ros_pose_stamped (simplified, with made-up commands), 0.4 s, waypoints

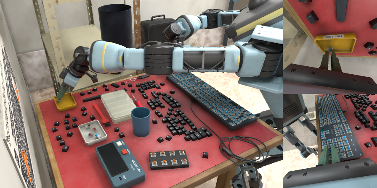R 402 51 789, -58 45 -68, 57 82 5, 10. L 793 485 792, 52 33 -79, -53 85 0, 10. Base. Camera 69 1089 1346, 41 -73 -54, -88 -48 -2
right_pose: {position: {x: 0.4016, y: 0.0511, z: 0.7885}, orientation: {x: -0.266, y: -0.878, z: -0.141, w: 0.373}}
right_gripper: {position: 0.0103}
left_pose: {position: {x: 0.7934, y: 0.4854, z: 0.7924}, orientation: {x: -0.260, y: 0.909, z: 0.090, w: 0.312}}
left_gripper: {position: 0.0096}
base: {forward: 0.0000, left: 0.0000, turn_left: 0.000}

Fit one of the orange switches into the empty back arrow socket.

right_pose: {position: {x: 0.4013, y: 0.0501, z: 0.7788}, orientation: {x: -0.268, y: -0.881, z: -0.135, w: 0.366}}
right_gripper: {position: 0.0098}
left_pose: {position: {x: 0.6573, y: 0.5074, z: 0.8677}, orientation: {x: -0.061, y: 0.969, z: 0.113, w: 0.211}}
left_gripper: {position: 0.0098}
base: {forward: -0.0002, left: -0.0002, turn_left: 0.000}
